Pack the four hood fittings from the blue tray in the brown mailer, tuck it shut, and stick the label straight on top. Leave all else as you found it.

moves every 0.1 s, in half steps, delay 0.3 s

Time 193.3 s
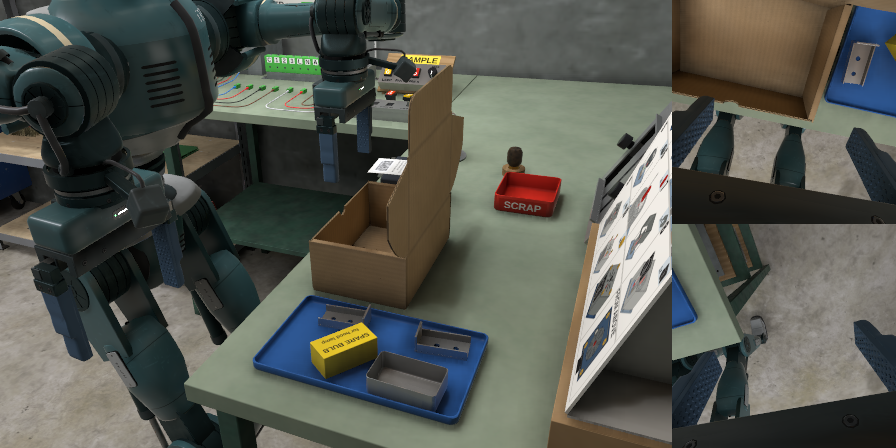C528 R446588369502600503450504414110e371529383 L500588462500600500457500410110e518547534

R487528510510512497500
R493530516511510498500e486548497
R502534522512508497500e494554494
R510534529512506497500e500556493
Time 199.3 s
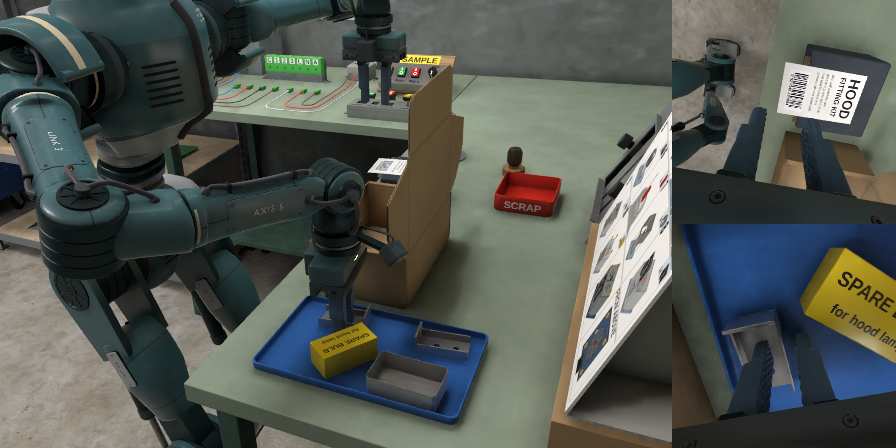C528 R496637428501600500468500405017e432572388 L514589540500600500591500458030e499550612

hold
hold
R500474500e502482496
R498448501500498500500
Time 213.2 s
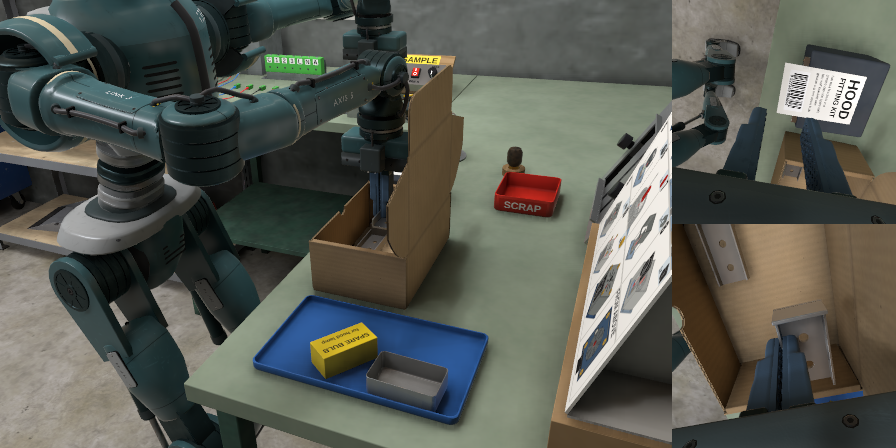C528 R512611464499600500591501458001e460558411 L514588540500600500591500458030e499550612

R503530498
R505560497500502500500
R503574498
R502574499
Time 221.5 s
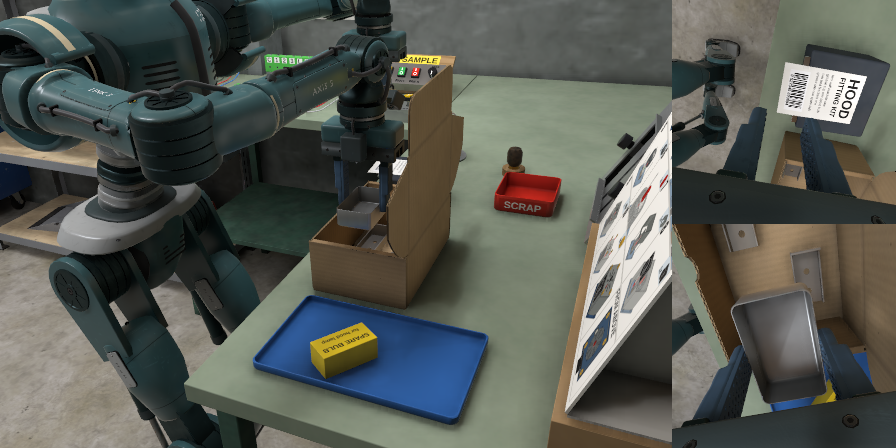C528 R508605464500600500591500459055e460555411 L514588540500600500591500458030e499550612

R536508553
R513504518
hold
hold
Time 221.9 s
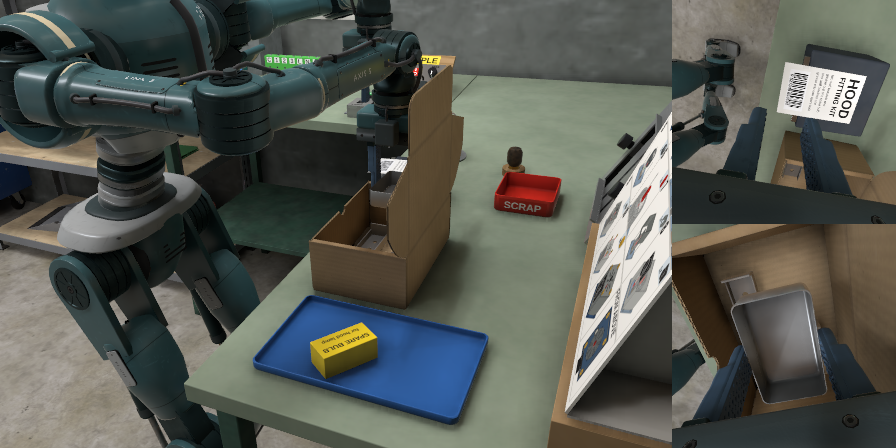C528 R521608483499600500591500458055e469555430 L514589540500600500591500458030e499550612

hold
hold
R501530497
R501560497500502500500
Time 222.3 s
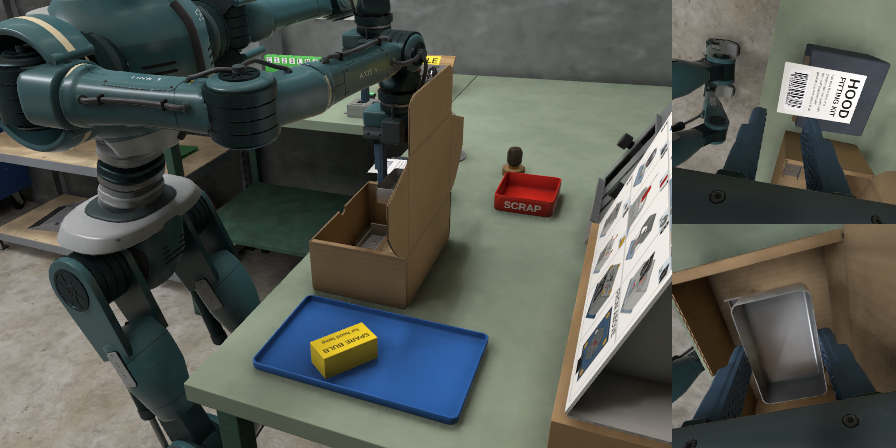C528 R521608484500600500591500458055e469555430 L514588540500600500591500458030e499550612

R499576498
R500572500
R500572500
R500566500
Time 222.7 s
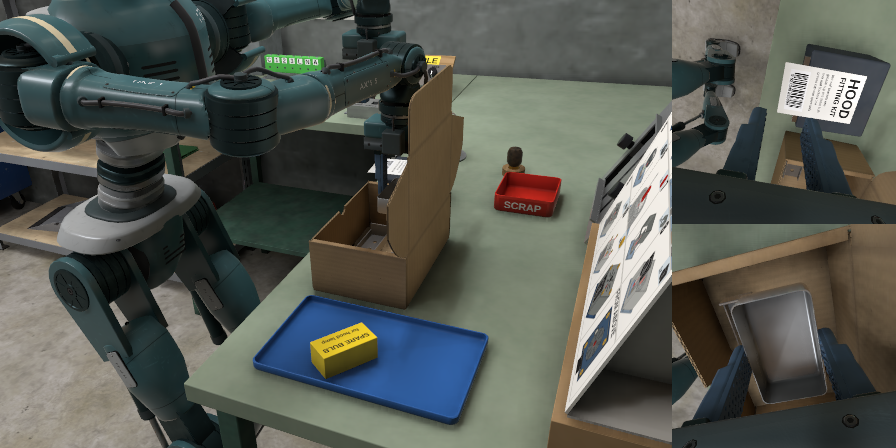C528 R522616484500600500590500457055e469561430 L514588540500600500591500458030e499550612

R500550500e499516505
R500532500500500500510e501506506
R500514500500500500508e499506503
hold
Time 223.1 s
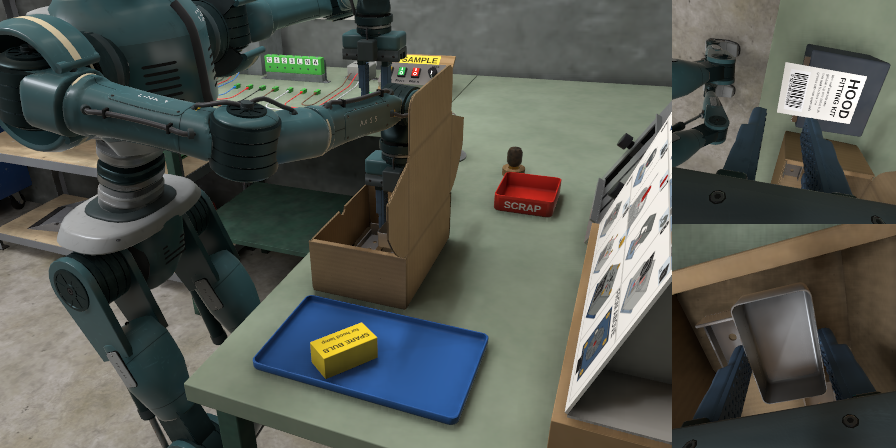C528 R521631483500600500590500457055e468568431 L514588540500600500591500458030e499550612

hold
hold
hold
R498456501
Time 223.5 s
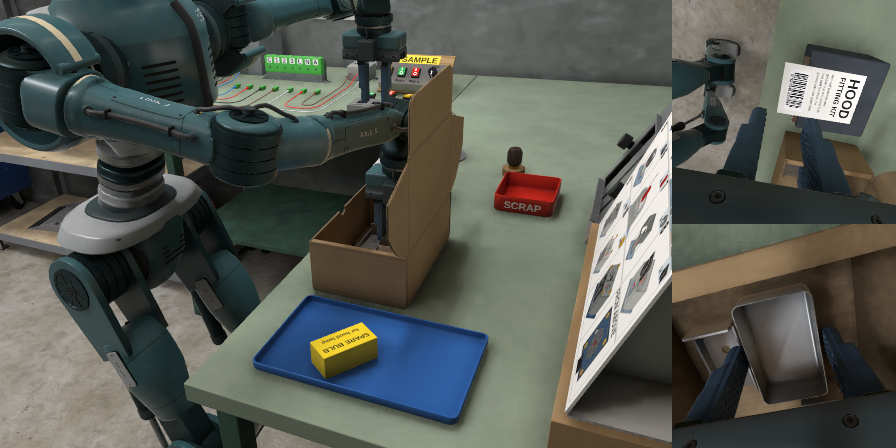C528 R521634484500600500590500457063e468568432 L514588540500600500591500458030e499550612

R497412499
R495392496
R487400487500502500500
R472424456500510500500e484456446
R452450424500518500500
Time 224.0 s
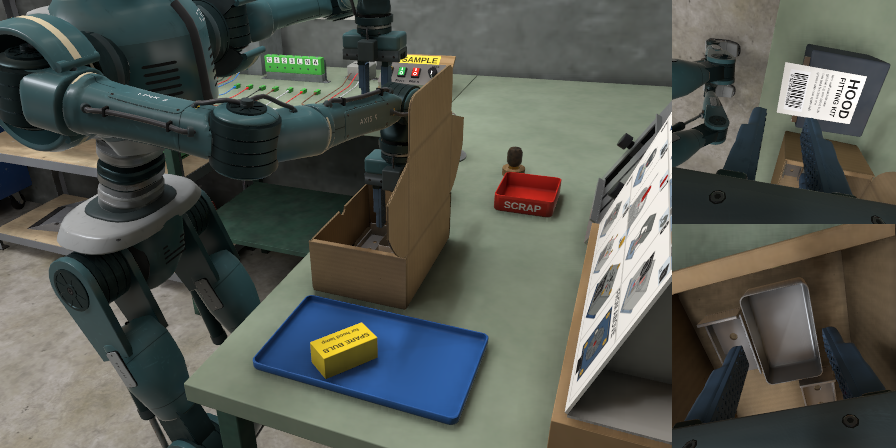C528 R521622483500600500590500457063e469561429 L514588540500600500591500458030e499550612

R441474402501522502500
R437488395501522502500
R435496392499522503500
R435498392498524501500
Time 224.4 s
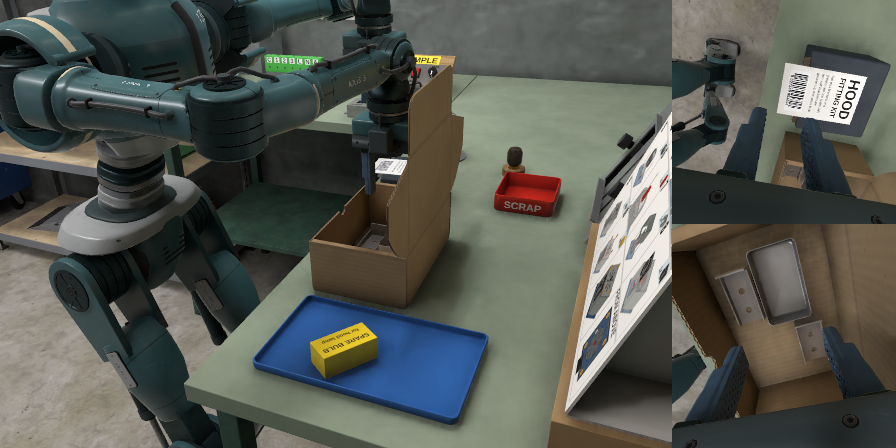C528 R514607472501600500586499449063e462555413 L514588540500600500591500458030e499550612

R440500392500524500500e415500420
R444504391501524502500e410494428
R453510395501524502500
R464516401498524501500
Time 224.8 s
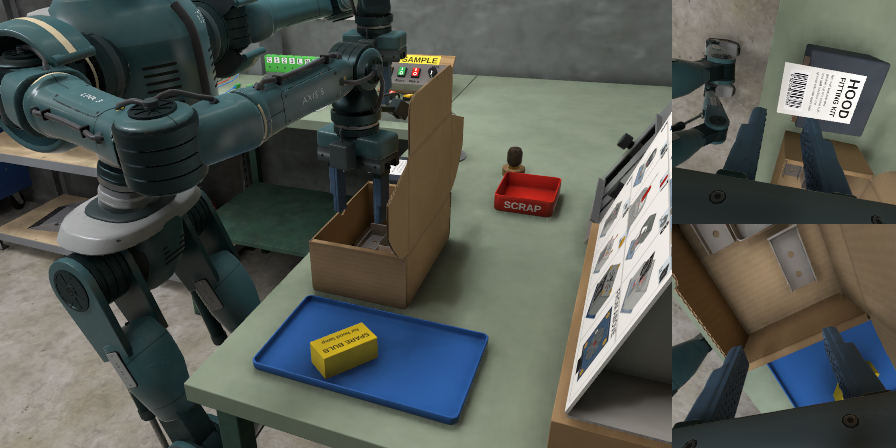C528 R500606449501600500576499435063e444556393 L514588540500600500591500458030e499550612

R477524404498524501500
R487530408498524501500
R492532409500524500500
R496530416500522500500
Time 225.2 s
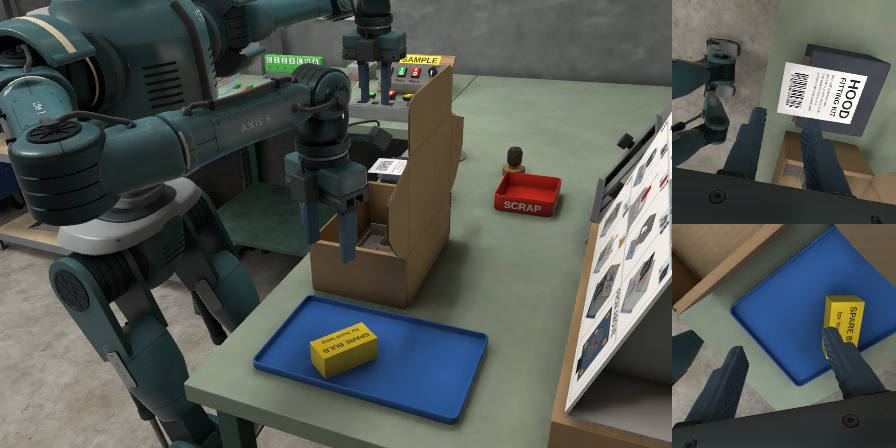C528 R491608427500600500563500423063e428557383 L514588540500600500591500458030e499550612

R498520445500514500500
hold
hold
hold
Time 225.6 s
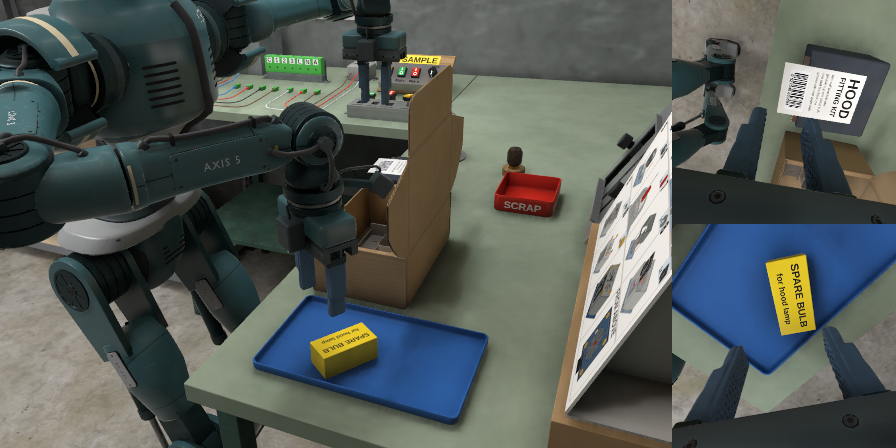C528 R490615408500600500549500413063e419559380 L514588540500600500591500458030e499550612

hold
R500500500
R510514505
R526540517
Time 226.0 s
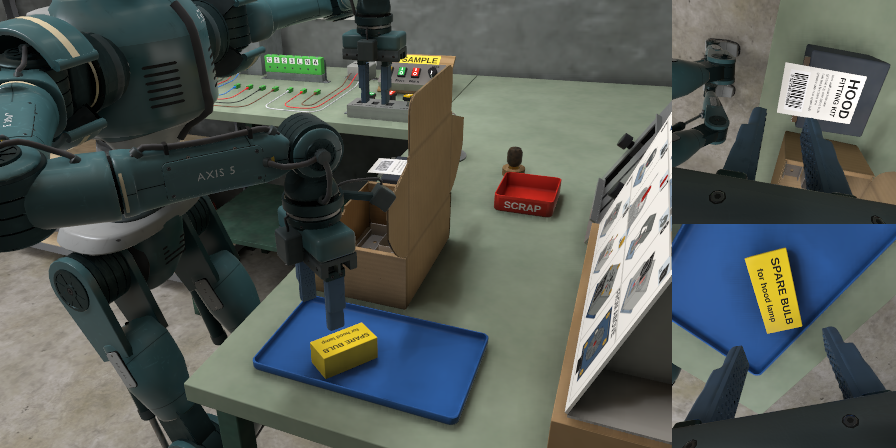C528 R490615407500600500549500413063e419559380 L514588540500600500591500458030e499550612

R532562523e538520517
R527568519
R515560510
R507550503
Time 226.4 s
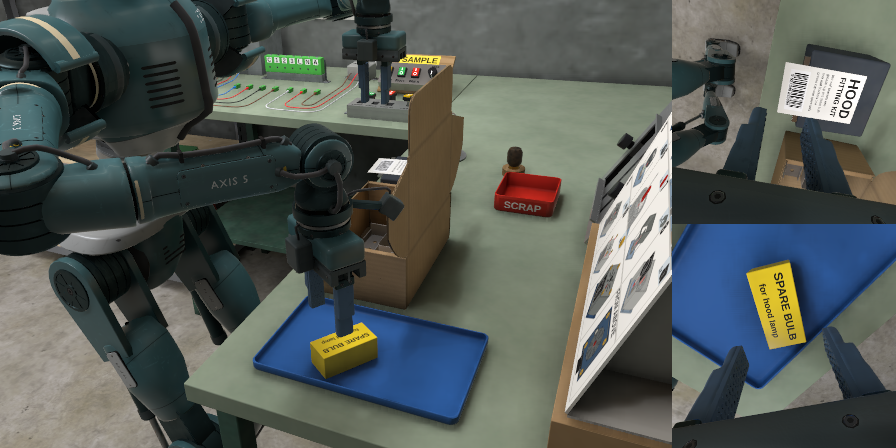C528 R494623410500600500549500413063e424562382 L514588540500600500591500458030e499550612

R502534499
R500514500
hold
hold
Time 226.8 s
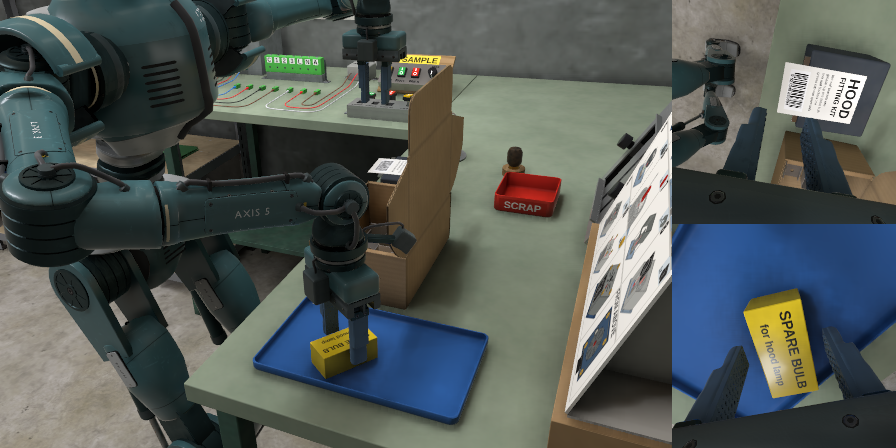C528 R496634411500600500549500413063e427566384 L514588540500600500591500458030e499550612

R500500500500500500475
hold
hold
hold
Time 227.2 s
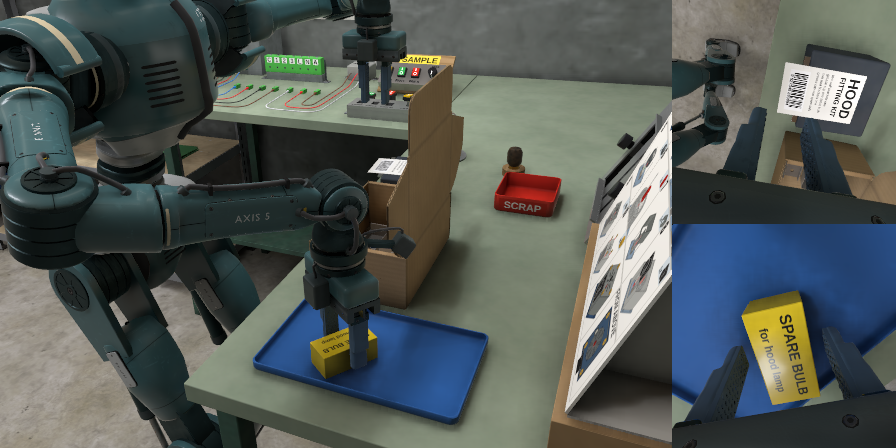C528 R496634412500600500549500413059e427566384 L514588540500600500591500458030e499550612

hold
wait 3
R497458502
R491416505
R488398507
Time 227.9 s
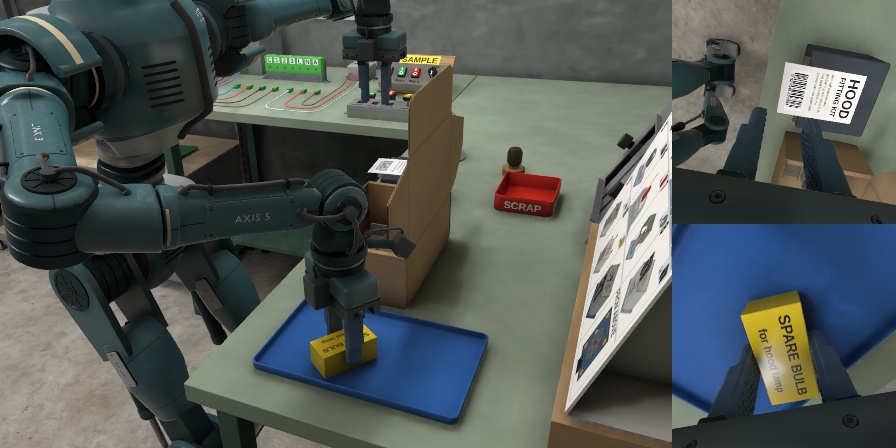C528 R496634412500600500549500413039e427566384 L514588540500600500591500458030e499550612

R489404513500496500500e499454494
R493410532500486500500e513458502
R496422556499476503500
R500450586499464503500
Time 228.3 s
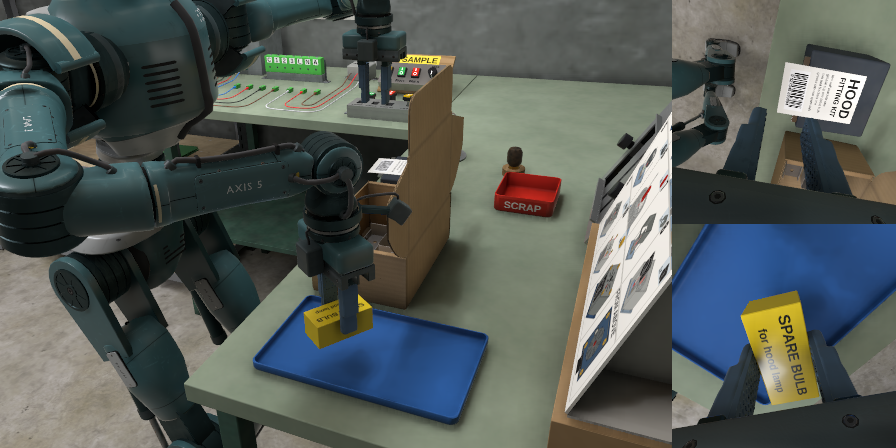C528 R494617413500600500549500413039e425558382 L514588540500600500591500458030e499550612

R507478605500456500500
R514496613500456500500
R519504612500460500500
R523512608501466502500e571498553
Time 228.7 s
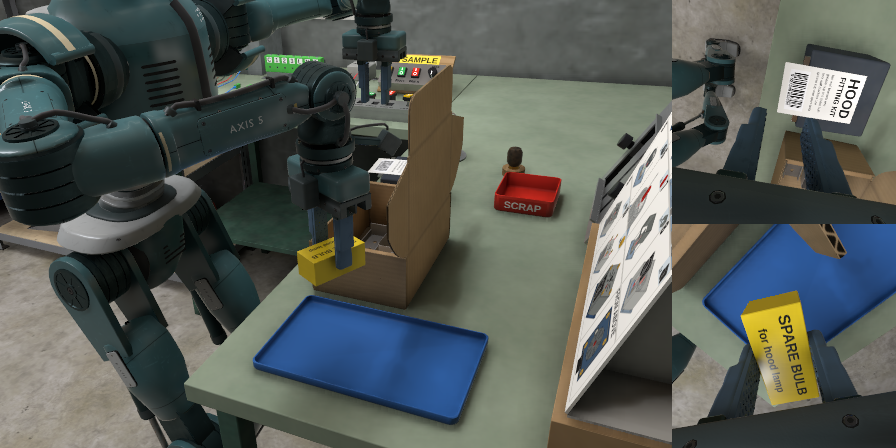C528 R494603427500600499567500425039e434554386 L514588540500600500591500458030e499550612

R528518602503472501500
R534520599502476499500
R532520593500480500500
R520512560500488500500
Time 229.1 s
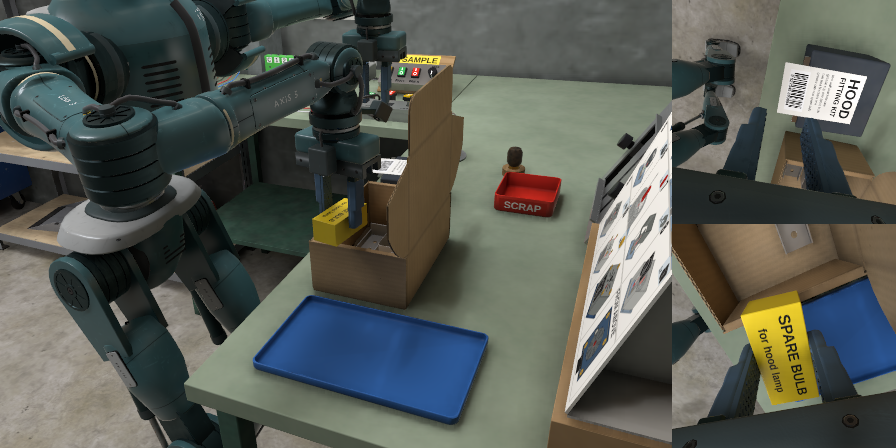C528 R498605451499600500585500447039e449555398 L514588540500600500591500458030e499550612

hold
hold
hold
hold
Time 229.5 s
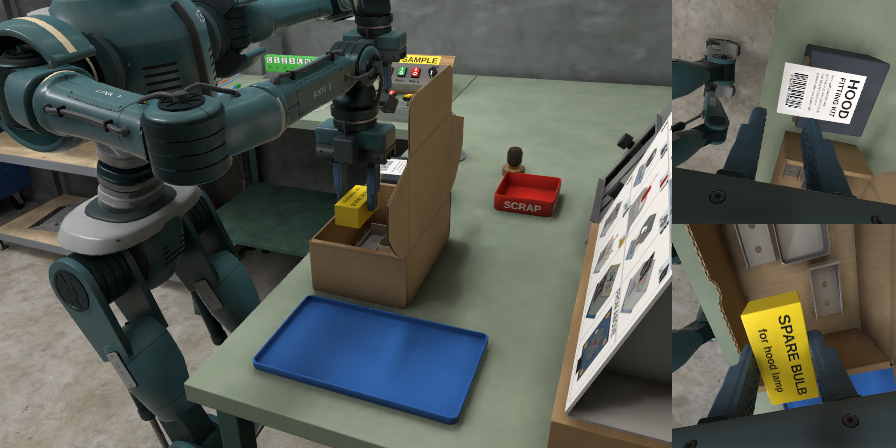C528 R503608467499600499591500458039e458556407 L514588540500600500591500458030e499550612

hold
R500530500
R499562498
R499576498
